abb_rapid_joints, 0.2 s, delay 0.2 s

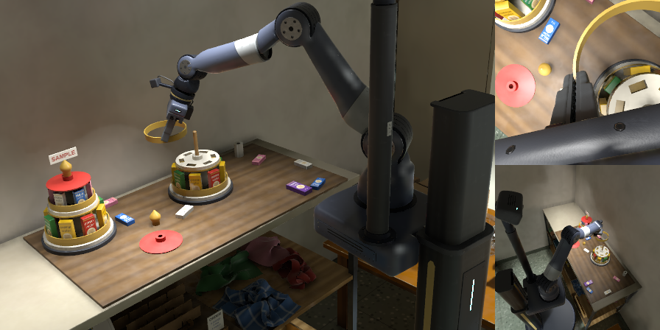R joints -31 44 63 17 50 143, 577 369 239, 22 39 -89, 87 -50 0, 2. Torso joints 588. Base. Camera -925 1080 890, 76 -50 -42, -57 -82 -6
MoveAbsJ [-31.1,43.9,63.0,16.5,50.4,142.8], vmax, fine, tool0;
g_MoveTo 2.0;
Set_torso [587.8];
Set_base [0.0,0.0,0.0];

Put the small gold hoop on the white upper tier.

MoveAbsJ [-27.1,39.0,77.7,14.7,37.7,150.9], vmax, fine, tool0;
g_MoveTo 0.1;
Set_base [0.0,-0.2,0.0];
